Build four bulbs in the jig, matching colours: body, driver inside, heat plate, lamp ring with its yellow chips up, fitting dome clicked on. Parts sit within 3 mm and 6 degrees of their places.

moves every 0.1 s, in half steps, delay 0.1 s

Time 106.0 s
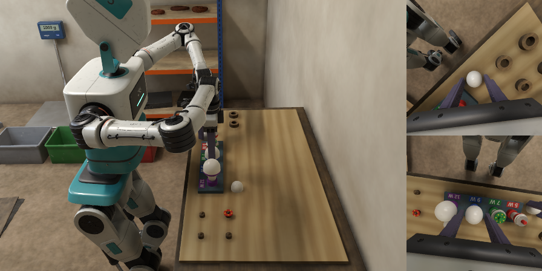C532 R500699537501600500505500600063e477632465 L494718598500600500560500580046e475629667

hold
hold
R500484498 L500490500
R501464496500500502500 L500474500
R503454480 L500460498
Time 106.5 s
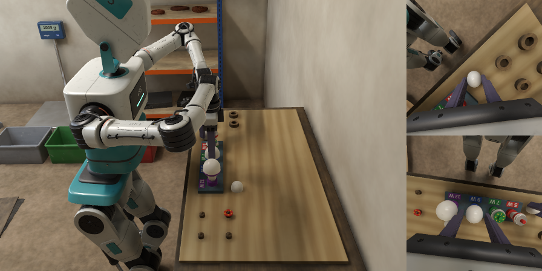C532 R500695536500600500505500600063e477631465 L494715598500600500560500580043e474628668

R506458458 L501450496
R512466431 L503440488
R517474412 L503432480
R519484402498500500500 L504432466e509460471
R520494400 L507440454
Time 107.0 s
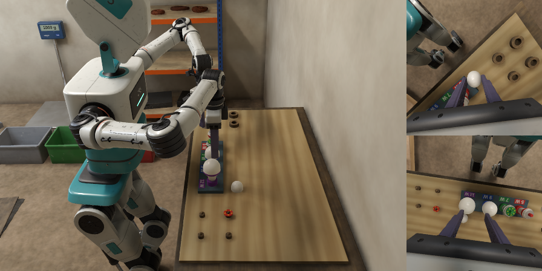C532 R504686517500600500505500600063e469629451 L495698593500600500560500580043e474620665

R518504399 L509452443
R519514402e455512446 L511462435
R519526404 L511474427
R518536408 L512484425
R516552415 L512494425e529486429
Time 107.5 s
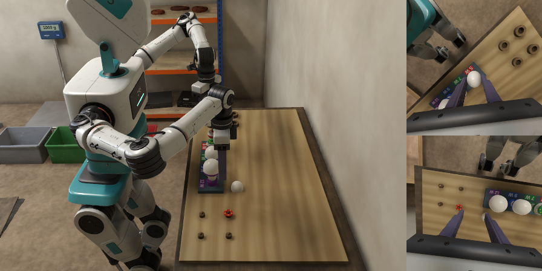C532 R508691490500600500504500600063e457634437 L498689575500600500560500580043e482613648

R516564426 L512500425e525488428
R511568447 L510506432e522496435
R505564468 L509510445e517502446
R504550484 L507512461
R501536494500500500500 L504510474
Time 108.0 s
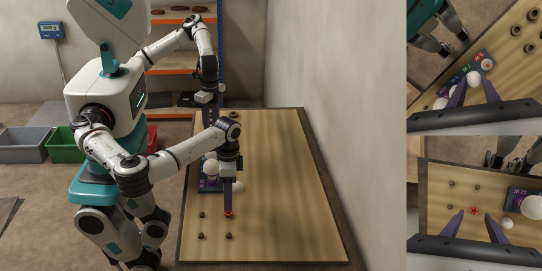C532 R511708477500600500504500600063e452642432 L500690558500600500560500580043e488612632

R500520500 L501506486
R500506500 L501502494
hold
hold
R500512502500500500478 L500512500
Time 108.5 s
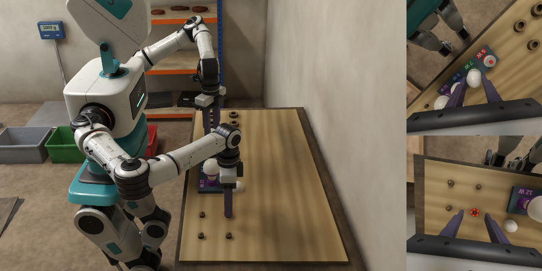C532 R511711477500600500504500600063e451643431 L501691556500600500560500580045e489612630

R500522502 L500524502
R500528502 L500530502
R500524502 L500530500
R500520500 L500530498
R500514500 L500530500
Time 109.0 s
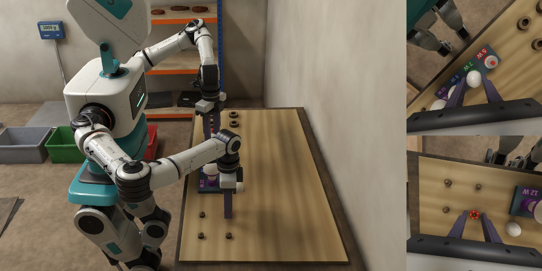C532 R511717477500600500504500600041e452645432 L501698556500600500560500580046e490616629

L500532502
R502502500 L500544502
L497544503
L497542505
L496532507
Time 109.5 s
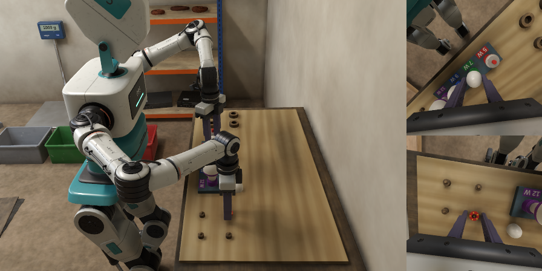C532 R510718477500600500504500600041e452645432 L501699556502600499560500580046e490616629

L496520507e501502496
L497512505
L497508503
L497506503
hold
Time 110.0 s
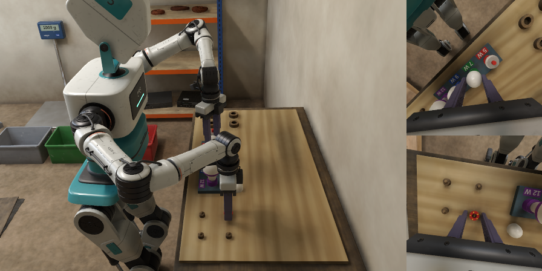C532 R511718477500600500504500600041e452645432 L501699556501600499560500580046e490615629

L500506502
hold
L500500500500500500500
hold
hold
hold
R500500500500500500485 L500500500500500500511
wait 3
